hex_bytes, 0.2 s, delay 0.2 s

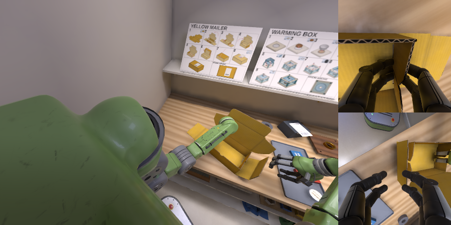R 533 591 184, -23 94 26, -62 -35 70, 32, tips 18 -24 147, 18 24 147, -18 24 147, -18 -25 147. L 295 726 418, -7 97 21, -65 -21 74, 0, tips 19 5 144, 18 -7 144, -18 -6 144, -18 6 145. Base. Head 54 46. Camera 743, 0 72 69, 100 0 0

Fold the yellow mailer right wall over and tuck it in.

8048F58D5800800800BDE800800800800800800800800800800800800800800800800800800FFF800800800800800800800800800800800800800800800800800
